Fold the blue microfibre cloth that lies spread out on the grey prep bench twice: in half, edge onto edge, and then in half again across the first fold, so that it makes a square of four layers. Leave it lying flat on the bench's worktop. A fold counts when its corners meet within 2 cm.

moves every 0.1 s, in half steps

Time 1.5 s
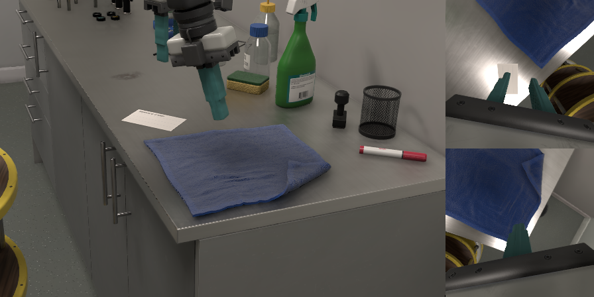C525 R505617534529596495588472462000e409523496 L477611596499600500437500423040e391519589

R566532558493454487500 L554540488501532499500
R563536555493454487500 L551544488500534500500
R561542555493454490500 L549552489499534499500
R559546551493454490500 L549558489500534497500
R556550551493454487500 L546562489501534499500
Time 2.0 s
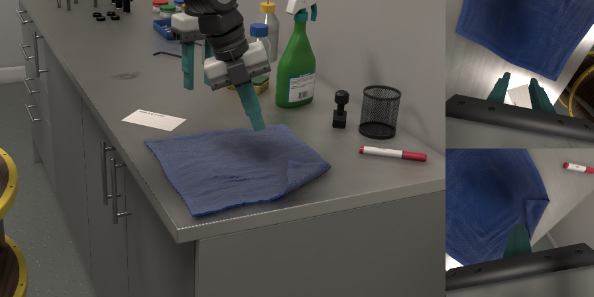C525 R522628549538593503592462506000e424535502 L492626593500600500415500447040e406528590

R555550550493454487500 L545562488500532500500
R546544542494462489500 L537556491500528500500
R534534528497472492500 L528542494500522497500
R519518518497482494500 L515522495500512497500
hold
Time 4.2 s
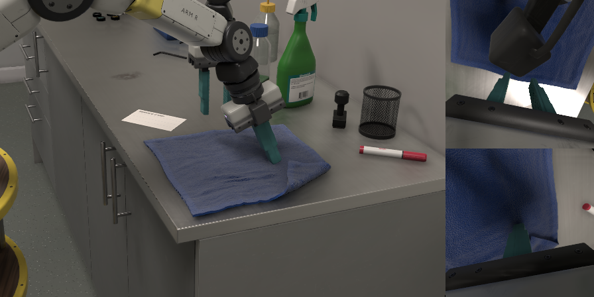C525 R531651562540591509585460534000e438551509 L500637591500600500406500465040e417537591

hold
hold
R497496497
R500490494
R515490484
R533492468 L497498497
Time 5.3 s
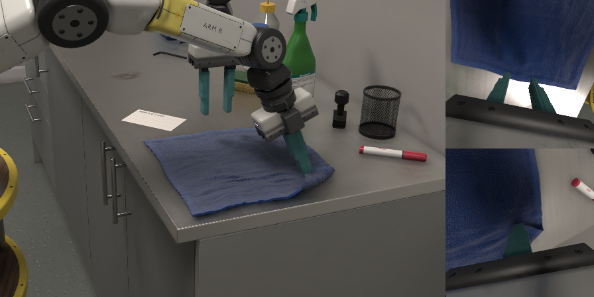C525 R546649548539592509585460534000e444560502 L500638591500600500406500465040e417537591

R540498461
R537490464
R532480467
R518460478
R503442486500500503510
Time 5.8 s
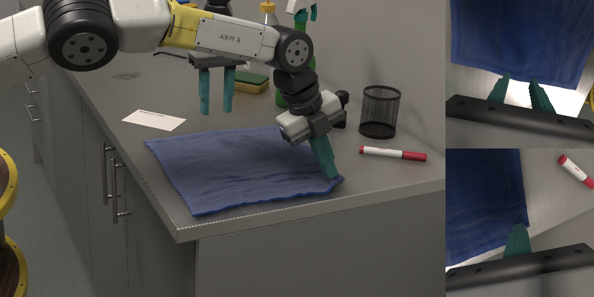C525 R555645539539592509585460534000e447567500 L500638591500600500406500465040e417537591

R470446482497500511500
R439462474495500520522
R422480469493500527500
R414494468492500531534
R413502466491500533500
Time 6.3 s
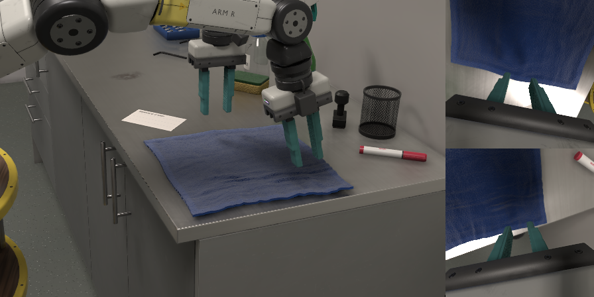C525 R540636532521598505591479536034e444560496 L500637591500600500406500465040e417537591

R414504468492500531506
R429504470493500527500
R446504478495500520500
R469502489497500511500
hold
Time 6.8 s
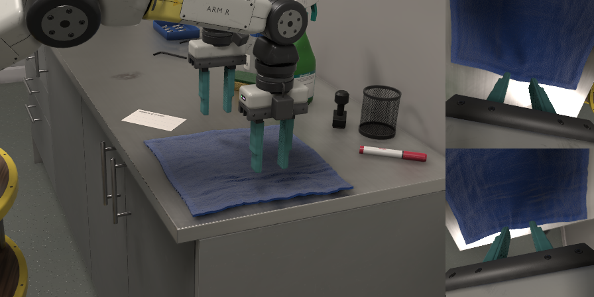C525 R524637526500600500593500536040e442557494 L500638591500600500406500465040e417537591

hold
hold
hold
R496522504 L499520496
R495544509 L497542492
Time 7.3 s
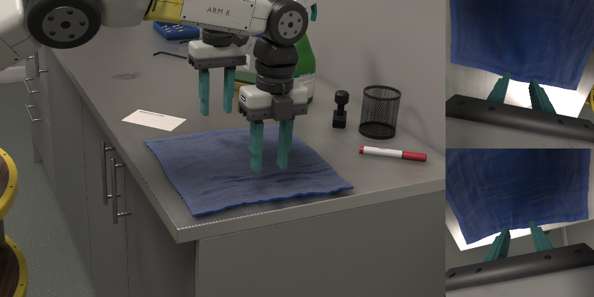C525 R524639527500600500593500536040e443557494 L500639591500600500406500465040e417538591

R495552509 L497552492500498500500
R493550507 L499546496
R494540503 L497540497
R497530500 L497530500
R499514499 L497514500
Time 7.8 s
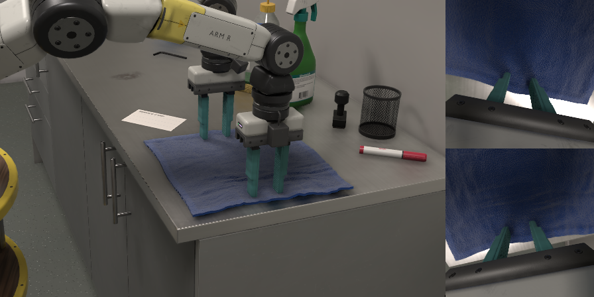C525 R524651528500600500593500536040e445561494 L500651590500600500407500464040e421542591

hold
hold
hold
R497504500500500500495 L497502500500500500495
hold
hold
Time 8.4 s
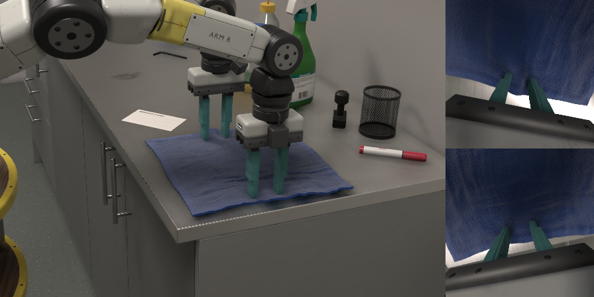C525 R524651528500600500593500536039e445561494 L500652590500600500407500464035e421542591

L497502500500500500495
R496504499500500500495
L497502500500500500495
R497504497500500500495
L497502500501500501495
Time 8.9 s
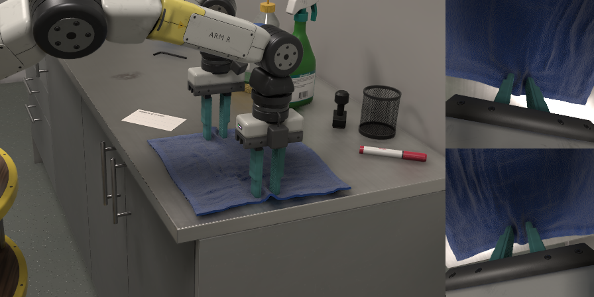C525 R524651528500600500593500536026e445561494 L500652590500600500407500464021e421542591

R496504499500500500495
L497502500500500500495
R497504500500500500495
L497502500500500500495
R496504499499498501495
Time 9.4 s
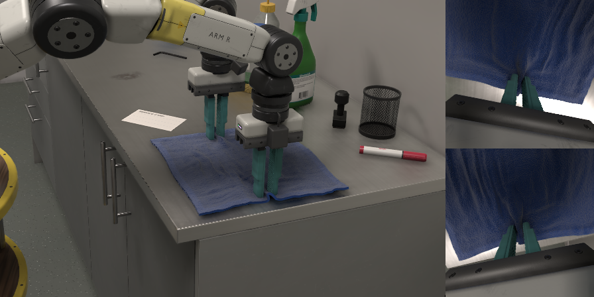C525 R524651528500600500593500536012e445561494 L500652590500600500407500464012e421542591

L497502500500500500497
R496504499500500500497
L496502499500500500497
R497504500500500500497
hold
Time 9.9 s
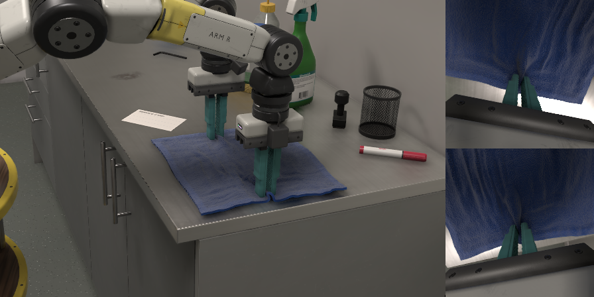C525 R524651528500600500593500536010e445561494 L500652590500600500407500464009e421542591

R496490499 L497486500
R496464499 L497460500
R490430496500500500497 L489430495
R476404491 L474406489
R452402481 L452404481
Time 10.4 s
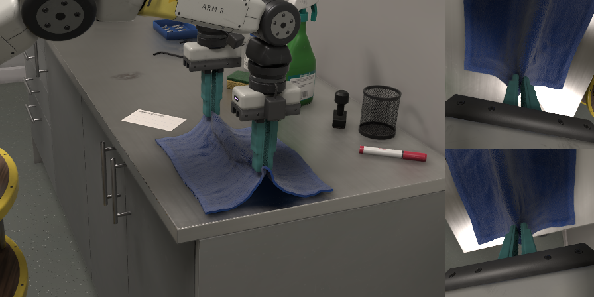C525 R520636527500600500593500536008e441554493 L496635588501600500407501464008e415535591

R426416470 L429416470500500500497
R410430464e434420450 L412430462
R404438461 L403438459
R403444459 L402444461
R404446461 L405448464
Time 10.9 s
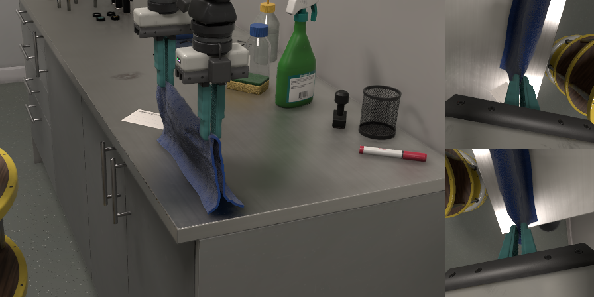C525 R495618517501600500593499536008e419531481 L471618579501600500407501464005e391518587

R416454466 L416454466
R436466474 L436466474
R460478484 L462480485500500503505
R483490495 L484490493
hold
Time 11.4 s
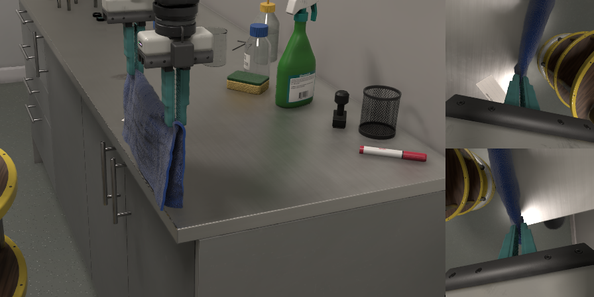C525 R483611513500600500593500536008e405521478 L460611574500600500407500464005e377513586

hold
hold
hold
hold
R520510508 L520510511
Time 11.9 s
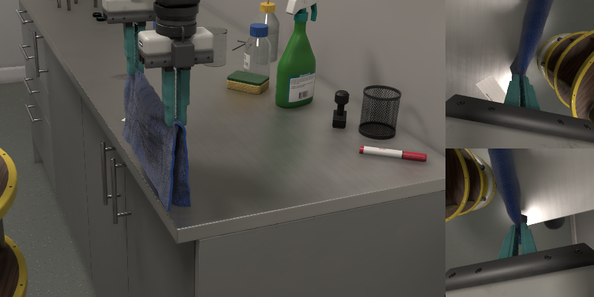C525 R484611513500600500593500536008e405521478 L460611574500600500407500464005e377513586

R546522519 L546522519
R566530527 L566530527
R574530530 L573530531
R573532531 L573532531
R571536530 L573536531
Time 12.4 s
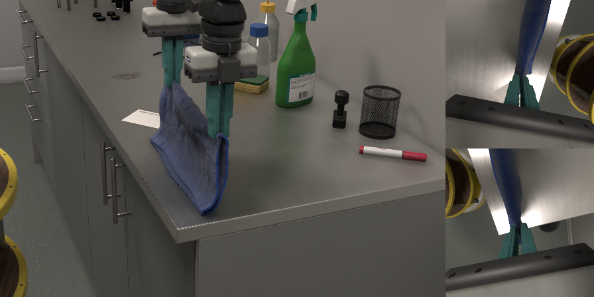C525 R503620520499600500593501536008e423533483 L479620582499600500407499464005e395520588

R570542528 L571542530
R567550528 L567548528
R564554526 L563554527
R560558524 L560558524
R557562524 L557562521
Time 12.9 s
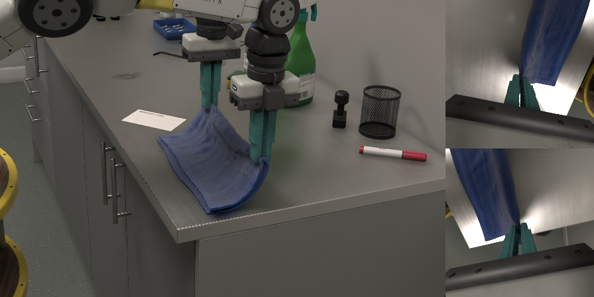C525 R522635528499600500593501536008e440553493 L498635589499600500407499464005e414534590

R554562522 L554562522
R543554519 L544554518
R530542512501500499537 L531542514500500497540
R514522505 L516520507
hold
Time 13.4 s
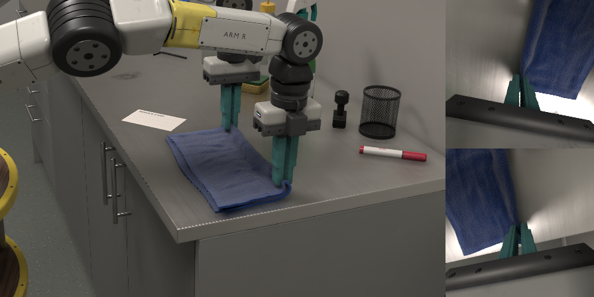C525 R531647531499600500593501536008e448570501 L507647593500600500407500464005e424546592

R497498500
hold
L499500499
hold
hold
L497498500
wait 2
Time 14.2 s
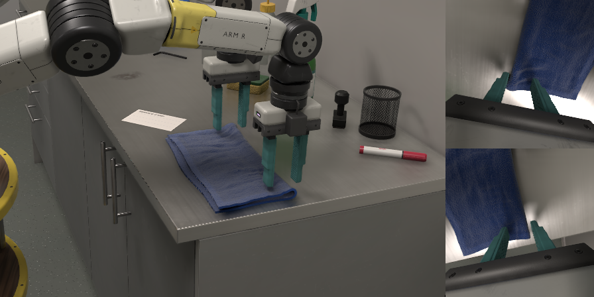C525 R531647531500600500593500536045e448570501 L507647593500600500407500464045e424546592

hold
R487472496503510497495 L499472499500490500495
R476448491507522496500 L497450497500478497500
R462446491514536494500 L497448492497462494500
R450462497521550493500 L500462486496448493500
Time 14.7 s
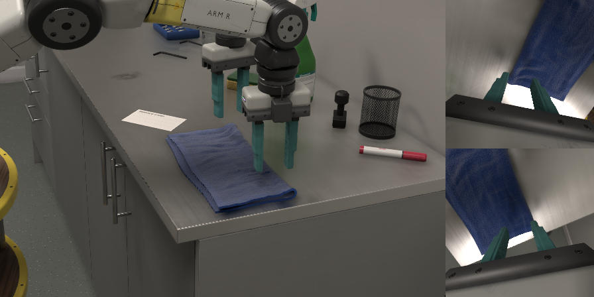C525 R525638530505600507599494516042e443557494 L507638592503600499417502444041e421542590

R448476500522556491500 L504476482497442492500
R449488501522558491500 L505488480497442492500
R449494504522558491500 L505496480497442492500
R448496505522558491500 L505498477497440492500
R449496509522558491500 L508496472497440492500
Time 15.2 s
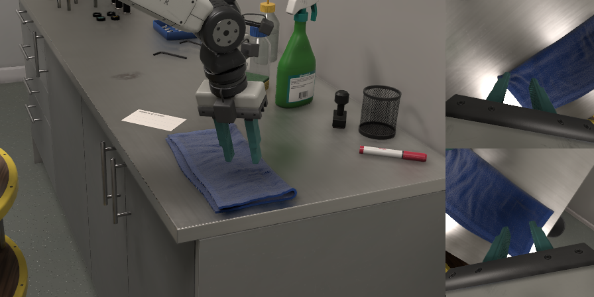C525 R512635532523595521590487459040e425535484 L509636586511599500461505408040e419537584

R449496518522558491497 L509496467497442492497
R450496529522556491500 L512498459496442490500
R450498541522556491500 L517498450496440490500
R453500552521554493500 L521500440497444492500
R456502563518550493500e460476573 L526504433497450494500
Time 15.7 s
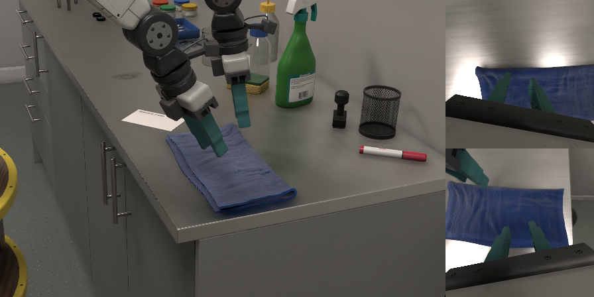C525 R499635542543588523556494417037e409522493 L515635572518598505514502401037e419536572

R463502562515542493500e463484579 L523504436497458494500
R469502553514534494500 L519504446498464493500
R477498536510524496500 L512502464499476496500
hold
R497498503 L499498499
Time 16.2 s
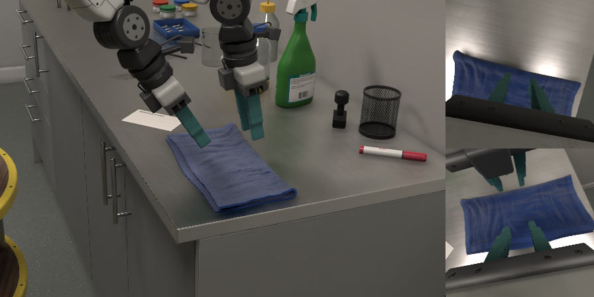C525 R494636552551584520536500407037e400519509 L518636562519598507536500407037e422540562

hold
hold
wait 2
L497500503
R499500501
hold
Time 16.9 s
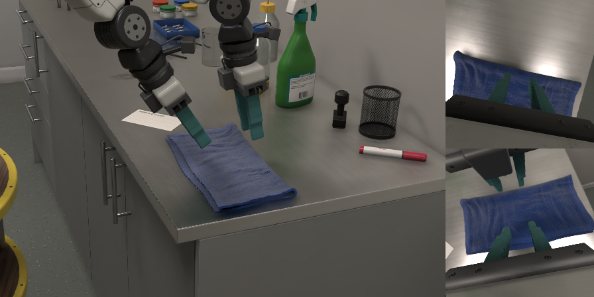C525 R494636552551584520536500407037e400519510 L518637562519598507536500407037e422540562

hold
R497502500 L497502500
R499518501500502500500 L494520500
R499538501 L492538500500502500500
R500548503500502500500 L492548500
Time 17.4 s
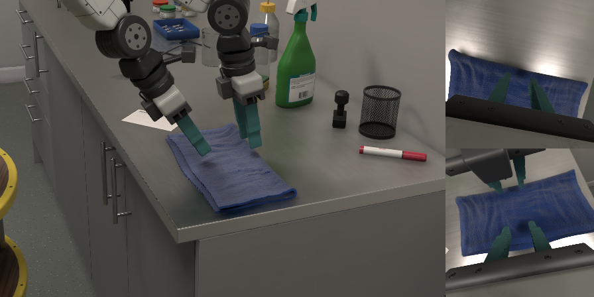C525 R494642553551584519535500406037e402521513 L517642562519598507535500406037e423540562

R499550501 L493550502500502500500
R497542500 L494542500
R497532500 L496530499
R497516500 L499514499
hold
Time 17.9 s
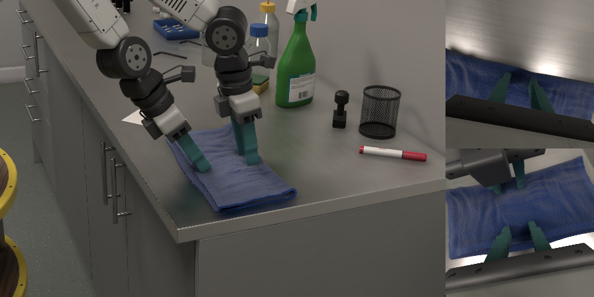C525 R494650553551584519535500406037e406525519 L517651563519598507535500406037e425543562

R499508499499500501495 L499504499500500500495
hold
hold
hold
R496506499500500500495 L497504500500500500495
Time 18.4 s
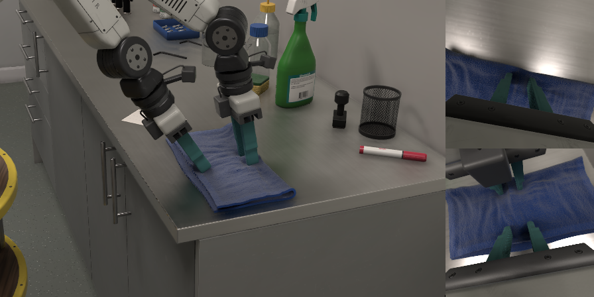C525 R494650553551584519535500406028e406525519 L517651562519598507535500406028e425543562

hold
R496506499499500501495 L497502500500500500495
hold
R496506499499500501495 L497504500501500499495
hold
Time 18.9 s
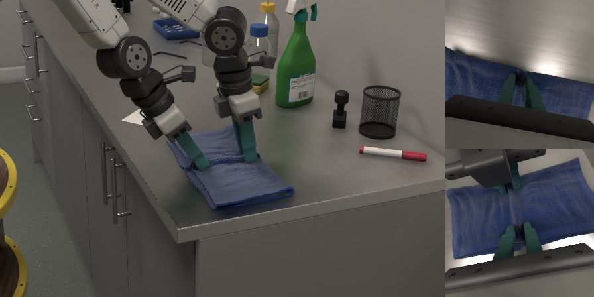C525 R494649553551584519535500406020e406525520 L517651563520598507535500406019e425543561

R496508499500500500495 L497504500500500500495
hold
R496506499499500501495 L497504500500500500495
hold
R496508499499500501496 L497504500501500501497
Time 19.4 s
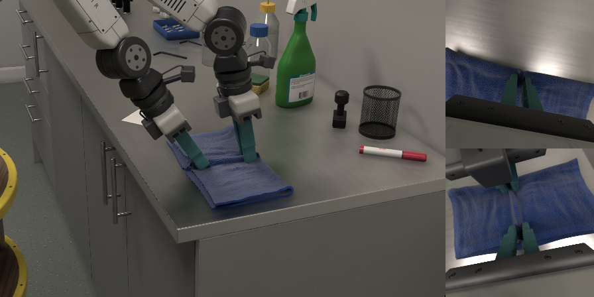C525 R494649553552583519535500406012e406525520 L517651562520598507535500406012e425543561

hold
R496508499499500501497 L497504500500500500497
hold
R496504499500500503497 L497500500500500500497
R496482499506500506500 L497478500
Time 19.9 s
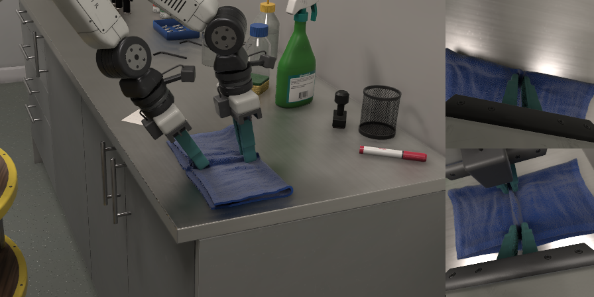C525 R494649553551584520535501406010e406525520 L517650562520598507534500406010e425543561

R496456501511500505500 L497452503
R493426510519500507497 L493422513500500500497
R486406526524500509500 L486404526
R480406547529500511500 L478406549
R472416570529500511500 L472420570
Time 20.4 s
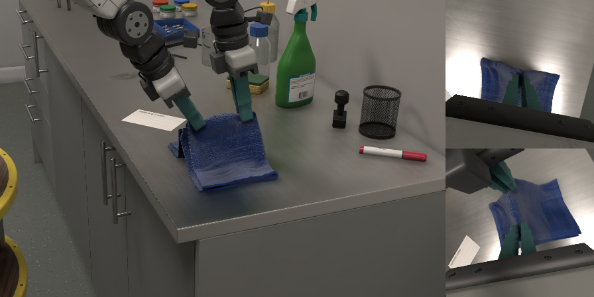C525 R491628561545582536533523408008e404519496 L514629570520598507535500406009e417535566

R466430584526500511500 L469432584
R465438588526500511500 L465438588
R465444586527498509500 L465442588
R466446581526498508500 L468446580
R473456566519500507500 L473458563
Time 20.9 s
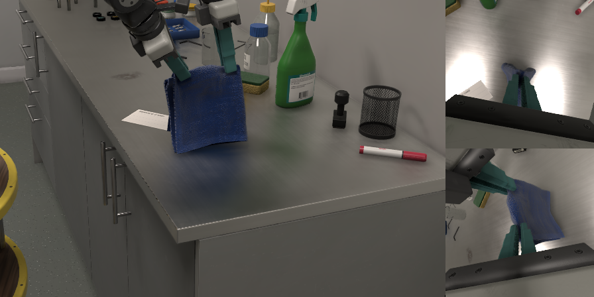C525 R483612584538575555531546416008e402519491 L506613593520598507534500406009e407527577

R480470544514500505500 L480470544
R489484523 L489484523
hold
hold
hold
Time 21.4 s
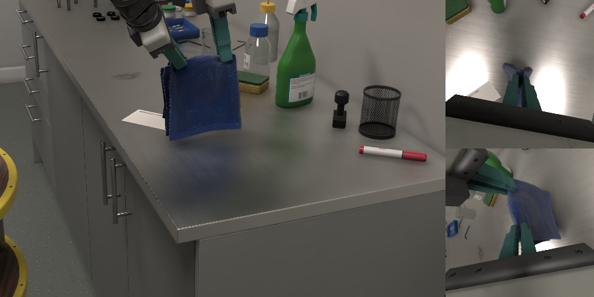C525 R481609588537573558530550419008e403519491 L504610598519598507534500406009e405525580

hold
hold
hold
R497500497 L499498496
hold
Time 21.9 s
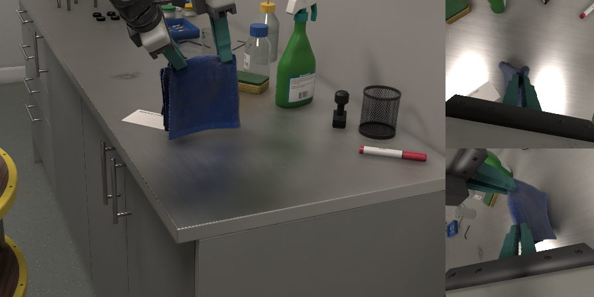C525 R481610588537573558530550419008e403519491 L504610597519598507535500406009e405525580

hold
hold
R507508476501500501500 L507508476504500501500
R517518450506500503500 L517518450509500503500
R524524429509500503500 L525526430513500504500
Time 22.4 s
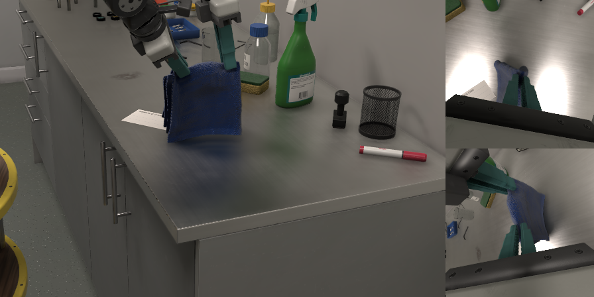C525 R484613581536572560529552420008e405520486 L507613590518598511534504406009e407527576

R525526422510500504500 L527526423517500505500e545532433
R527530420510500504500 L528528419520500505500
R527532420510500504500 L528532419520500505500
R527536423510498504500 L525538425519500507500
R527544426510498504500 L525544427519500507500
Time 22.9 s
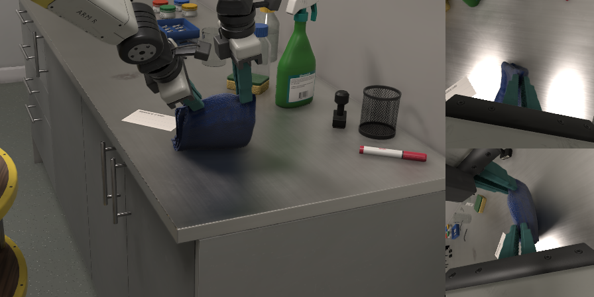C525 R492622559533567566528560425007e413531462 L515623569512595528534523409008e419537558

R524550429510500504500 L525550430517500505500
R523554433510500504497 L524554434516500504500
R520560439509500503500 L521558440513500504500
R519562443506500503500 L519562446510500504500
R515556456504500501500 L513556457509500503500
